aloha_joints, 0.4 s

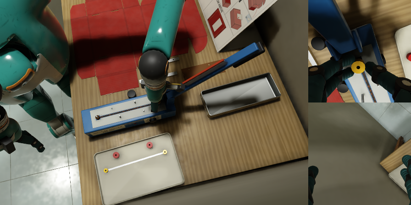R joints 121 41 -83 110 101 -107 -18, 391 -91 285, 20 -43 -88, -27 84 -48, 126, tips 0 -75 146, 12 74 147, -12 74 147. L joints 59 79 -52 116 -96 85 5, 406 315 98, 1 0 -100, 71 -71 1, 15, tips 0 16 146, 12 -15 147, -12 -16 147. Torso joints 473. Base. Camera 643 172 829, -30 17 -94, 58 81 -5
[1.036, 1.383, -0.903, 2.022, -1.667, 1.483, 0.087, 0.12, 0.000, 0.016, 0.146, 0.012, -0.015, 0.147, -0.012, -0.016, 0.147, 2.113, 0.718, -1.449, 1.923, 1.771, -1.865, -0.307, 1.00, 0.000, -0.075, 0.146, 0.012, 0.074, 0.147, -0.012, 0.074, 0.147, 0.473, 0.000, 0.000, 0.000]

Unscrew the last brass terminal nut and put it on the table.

[1.031, 1.386, -0.904, 2.019, -1.665, 1.477, 0.820, 0.00, 0.000, 0.008, 0.143, 0.012, -0.009, 0.145, -0.012, -0.010, 0.145, 2.111, 0.717, -1.450, 1.923, 1.769, -1.863, -0.307, 1.00, 0.000, -0.075, 0.146, 0.012, 0.074, 0.147, -0.012, 0.074, 0.147, 0.474, 0.000, 0.000, 0.000]
